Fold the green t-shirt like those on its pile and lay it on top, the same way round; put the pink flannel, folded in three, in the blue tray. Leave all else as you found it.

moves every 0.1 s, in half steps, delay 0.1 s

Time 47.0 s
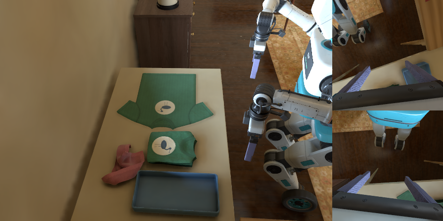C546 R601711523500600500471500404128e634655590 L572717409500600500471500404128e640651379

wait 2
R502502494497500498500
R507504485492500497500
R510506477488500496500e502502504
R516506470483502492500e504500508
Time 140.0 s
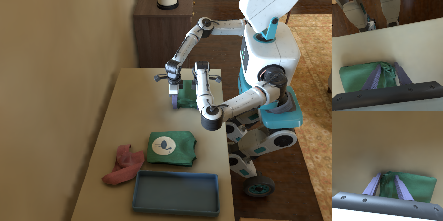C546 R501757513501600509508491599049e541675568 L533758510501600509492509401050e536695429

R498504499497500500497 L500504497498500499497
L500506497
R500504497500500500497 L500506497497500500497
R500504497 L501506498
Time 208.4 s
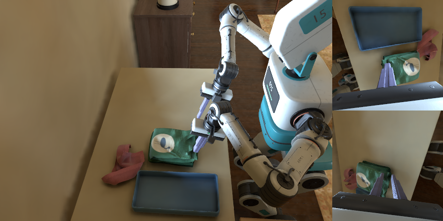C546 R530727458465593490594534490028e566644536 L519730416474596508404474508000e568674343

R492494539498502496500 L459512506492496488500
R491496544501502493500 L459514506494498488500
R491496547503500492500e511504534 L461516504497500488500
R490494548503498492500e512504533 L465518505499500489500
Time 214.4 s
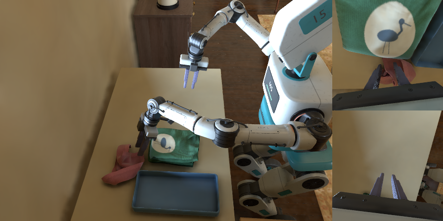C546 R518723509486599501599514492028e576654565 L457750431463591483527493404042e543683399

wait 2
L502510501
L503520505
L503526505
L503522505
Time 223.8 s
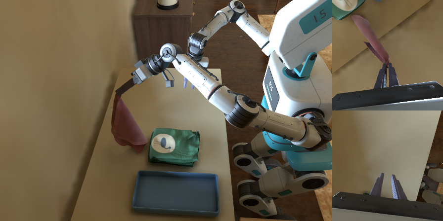C546 R518724509486599501599514492028e576654565 L446668445422562501464456417008e552651398

L510472536477524507500e509484517
L512480540476522504500e510486526
L514482544475522503500e508490532
L517486546473522502500e507492533
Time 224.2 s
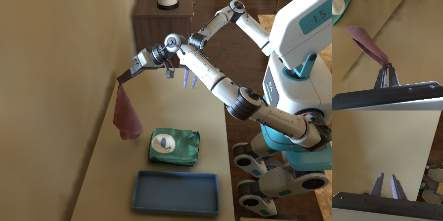C546 R518724509486599501599514492028e576654565 L449661454419559504454441434008e554648403

L518486548475522503500e507492533
L521490550475522503500e508494532
L523492549474522500500e511494534
L525496546474522500500
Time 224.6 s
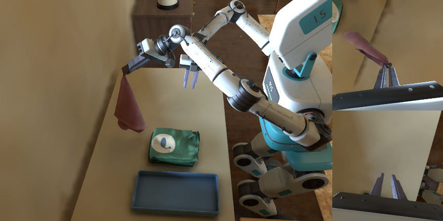C546 R518724509486599501599514492028e576654565 L452659463419559505446430453008e555647409

L526498544474520500500
L530498542476520499500
L536498541474520497500
L539498538474520497500
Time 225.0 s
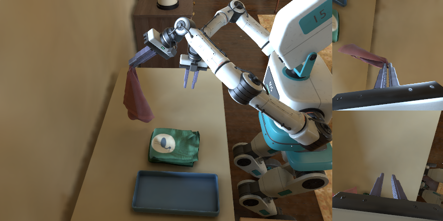C546 R518724509486599501599514492028e576654565 L459658474421561507439423480008e558646417

L541500538475520496500
L534500527480516497500
L526500518485512496500
L513500510492506497500
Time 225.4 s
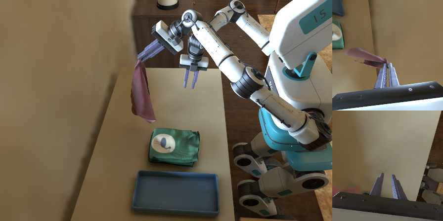C546 R518724509486599501599514492028e576654565 L467658481423564506436423502008e560644422

L505500504
hold
hold
hold
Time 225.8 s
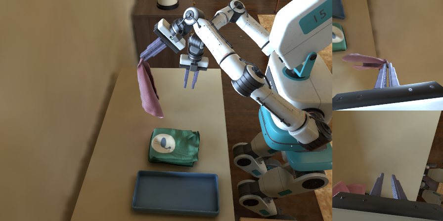C546 R518724509486599501599514492028e576654565 L468658482424565506435424504008e561644423

hold
hold
hold
hold
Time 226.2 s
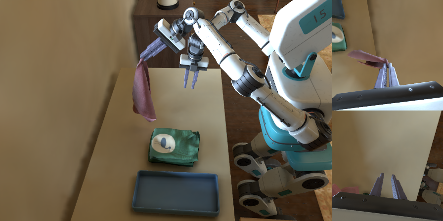C546 R518724509486599501599514492028e576654565 L468658482424565506435424504008e561644423

hold
hold
hold
hold
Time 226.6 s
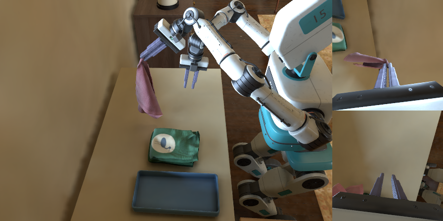C546 R518724509486599501599514492028e576654565 L468658482424565506435424504008e561645423

hold
hold
hold
hold
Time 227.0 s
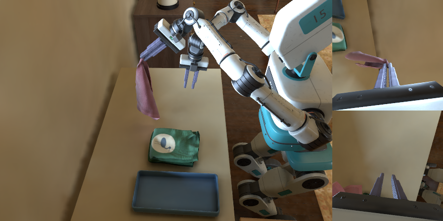C546 R518724509486599501599514492028e576654565 L468658482424565506435424504008e561645423

hold
hold
hold
hold
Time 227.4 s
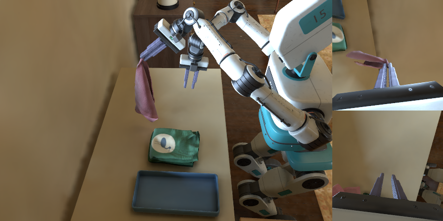C546 R518724509486599501599514492028e576654565 L468658482424565506435424504008e561645423

hold
hold
hold
hold
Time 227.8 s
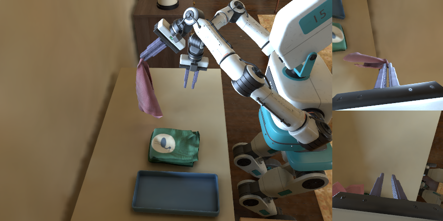C546 R518724509486599501599514492028e576654565 L468658482424565506435424504008e561645423

hold
hold
hold
hold
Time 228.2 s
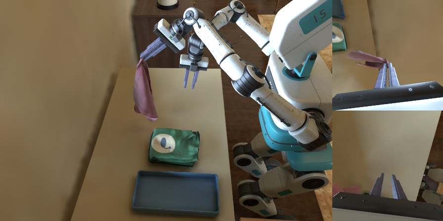C546 R518724509486599501599514492028e576654565 L468658482424565506435424504008e561645423

hold
hold
hold
hold
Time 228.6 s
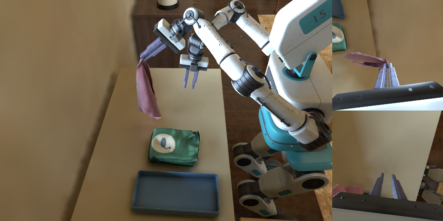C546 R518724509486599501599514492028e576654565 L468658482424565506435424504008e561645423

hold
hold
hold
hold
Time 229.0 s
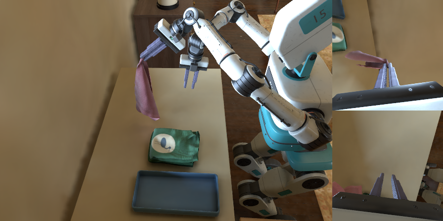C546 R518724509486599501599514492028e576654565 L468658482424565506435424504008e561645423

hold
hold
hold
hold
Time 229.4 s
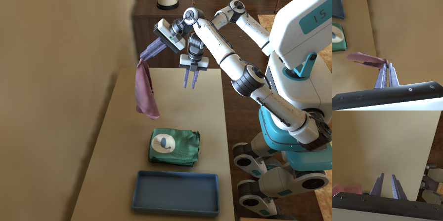C546 R518724509486599501599514492028e576654565 L468658482424565506435424504008e561645423

hold
hold
hold
hold
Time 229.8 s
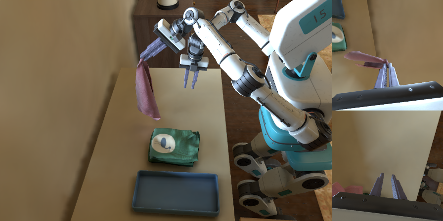C546 R518724509486599501599514492028e576654565 L468658482424565506435424504008e561645423

hold
hold
hold
hold
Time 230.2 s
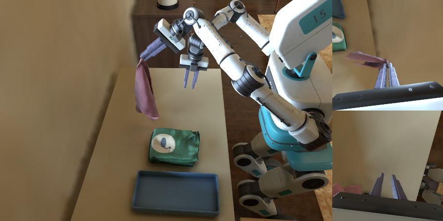C546 R518724509486599501599514492028e576654565 L468658482424565506435424504008e561645423

hold
hold
hold
hold
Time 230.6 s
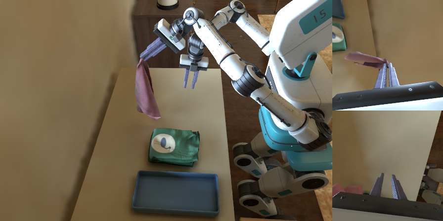C546 R518724509486599501599514492028e576654565 L468658482424565506435424504008e561645423

hold
hold
hold
hold
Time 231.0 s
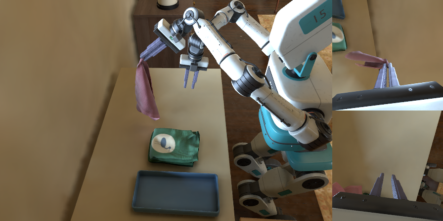C546 R518724509486599501599514492028e576654565 L468658482424565506435424504008e561645423

hold
hold
hold
hold
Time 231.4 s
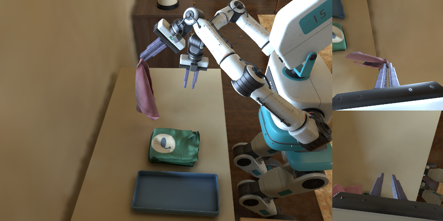C546 R518724509486599501599514492028e576654565 L468658482424565506435424504008e561645423

hold
hold
hold
hold
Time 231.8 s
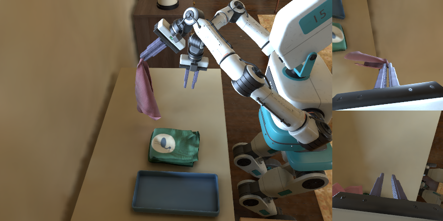C546 R518724509486599501599514492028e576654565 L468658482424565506435424504008e561645423

hold
hold
hold
hold
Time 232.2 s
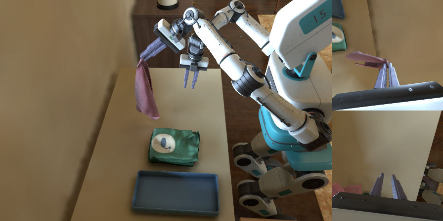C546 R518724509486599501599514492028e576654565 L468658482424565506435424504008e561645423

hold
hold
hold
hold
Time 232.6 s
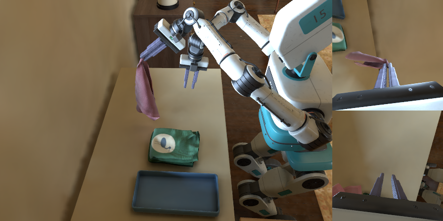C546 R518724509486599501599514492028e576654565 L468658482424565506435424504008e561645423

hold
hold
hold
hold
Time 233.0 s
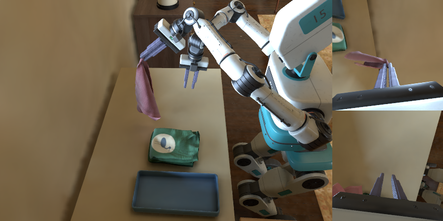C546 R518724509486599501599514492028e576654565 L468658482424565506435424504008e561645423

hold
hold
hold
hold
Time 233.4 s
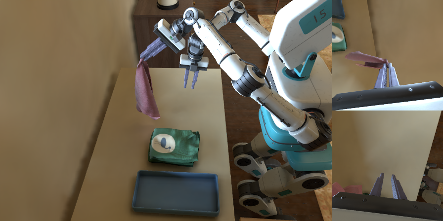C546 R518724509486599501599514492028e576654565 L468658482424565506435424504008e561645423

hold
hold
hold
hold
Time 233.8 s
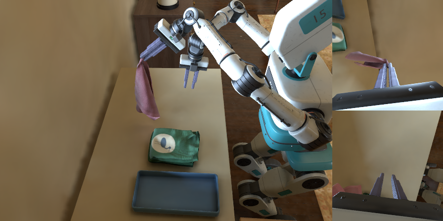C546 R518724509486599501599514492028e576654565 L468658482424565506435424504008e561645423

hold
hold
hold
R498498493499504504512
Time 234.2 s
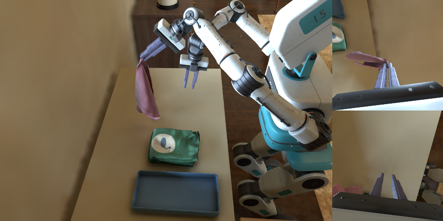C546 R518724509486599501599514492028e576654565 L468658482424565506435424504008e561645423

R496496486497510510500
R492494478493518515500
R489494476491524521500
R488494473491526524500e510484497
